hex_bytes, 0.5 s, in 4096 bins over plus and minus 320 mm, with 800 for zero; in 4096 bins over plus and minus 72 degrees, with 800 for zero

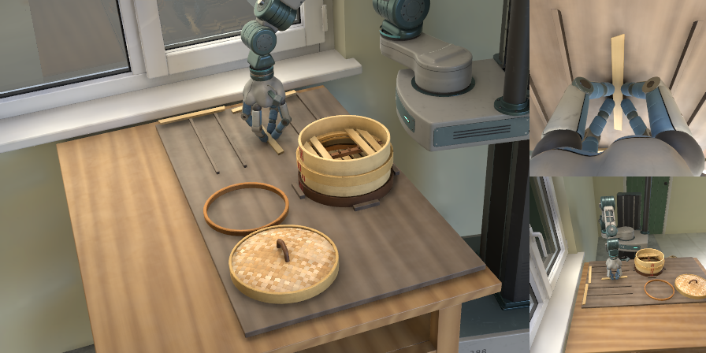R -77 1012 1784, 0 100 0, -92 0 40, 23, tips 0 -21 157, 21 0 157, 0 21 157, -21 0 157. Base. Camera 1045, -4 54 84, 100 8 0

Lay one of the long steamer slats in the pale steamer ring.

8018007A3800800800FB78008067FF7F88007FD8007F77FD8078007F9800800800
